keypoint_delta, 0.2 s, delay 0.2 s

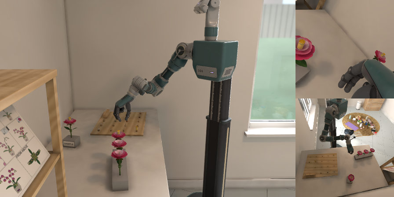R -142 535 1428, 0 100 -1, -95 -1 -32, 22, tips 15 29 124, 24 65 125, 6 65 125, -10 40 66, -21 39 59. Base. Camera 727, 0 28 96, 100 0 0

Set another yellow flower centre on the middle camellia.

R500517595497499491502499512t500500500i500500500m500500500r500500500l500500500 B500500500
